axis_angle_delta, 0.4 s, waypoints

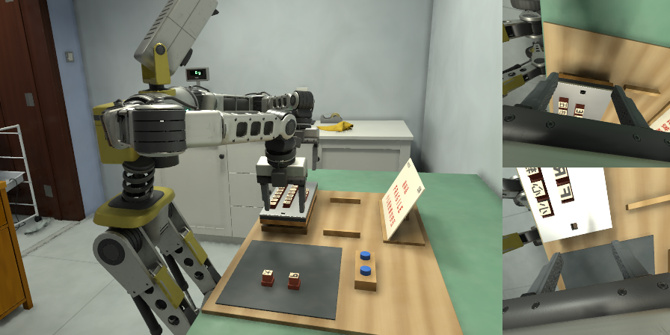R 413 -175 103, 2 20 -98, 100 -8 0, 73. L 429 162 106, -3 -19 -98, 99 -13 0, 80. Base. Camera 505 -1027 448, -19 94 -28, 98 18 -5

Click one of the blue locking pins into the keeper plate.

right position: 8.3 -4.6 0.8; rotation: -0.99 0.11 0.00 6.2; gripper: 5.2
left position: 1.4 9.1 3.7; rotation: 0.27 -0.07 -0.96 22.0
base: 0.0 0.0 0.0
